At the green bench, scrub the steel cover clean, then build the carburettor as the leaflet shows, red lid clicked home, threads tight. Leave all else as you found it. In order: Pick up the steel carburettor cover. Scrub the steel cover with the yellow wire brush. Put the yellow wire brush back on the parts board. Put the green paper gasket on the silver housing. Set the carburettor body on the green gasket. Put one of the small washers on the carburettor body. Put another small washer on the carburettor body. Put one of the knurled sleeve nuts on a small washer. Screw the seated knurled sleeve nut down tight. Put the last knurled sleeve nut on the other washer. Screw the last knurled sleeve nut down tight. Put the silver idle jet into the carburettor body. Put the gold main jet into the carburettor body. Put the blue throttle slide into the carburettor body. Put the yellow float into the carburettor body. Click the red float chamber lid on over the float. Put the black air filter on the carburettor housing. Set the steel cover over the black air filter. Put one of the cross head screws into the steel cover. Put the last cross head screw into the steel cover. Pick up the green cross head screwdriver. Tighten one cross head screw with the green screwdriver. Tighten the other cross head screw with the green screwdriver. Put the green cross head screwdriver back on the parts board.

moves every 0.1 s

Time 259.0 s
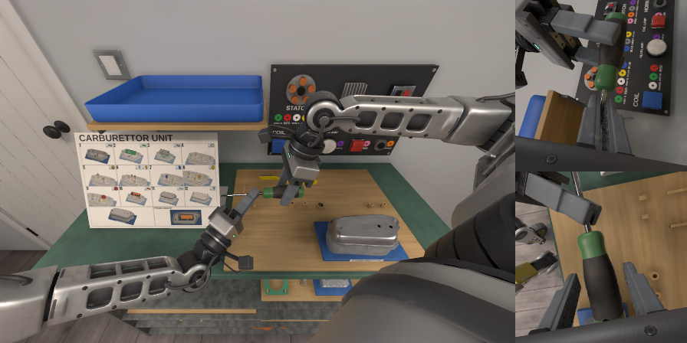C540 R516584331474597498495500600050e600530314 L500581332560470574500593537005e415558260 E467540

R500500499498500523500e529508465
R500499498497499535500
R500497499498500541500e532511446 Le499500500
R501496501499501540500
R501496501499501537500
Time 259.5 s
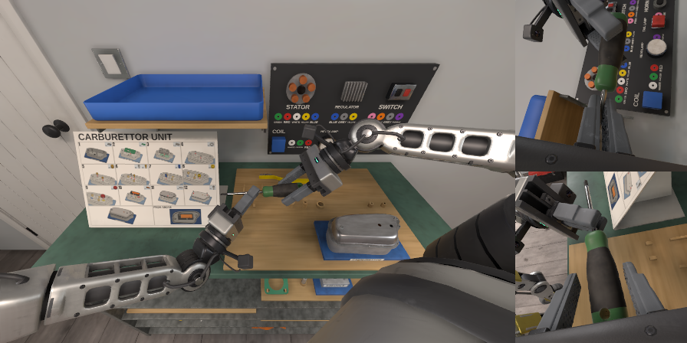C540 R516583331424565495495501600050e614534291 L500580332560470574500593537005e415558261 E467540

R503497501499500536500e507522476
R502496501499500537500
R502495500499500535500e498521497
R502496499499500528500e495505511
R502497500499500519500e494489521
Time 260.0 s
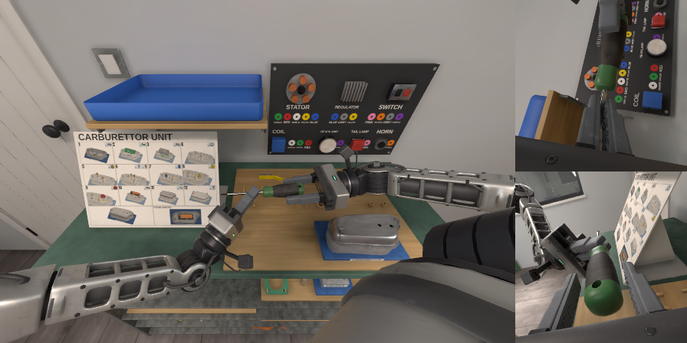C540 R517581331401510495495501600050e615543286 L500580332560470574500593537005e415558261 E467540

R501499501500500510500
hold
hold
hold
R499500500500500500460
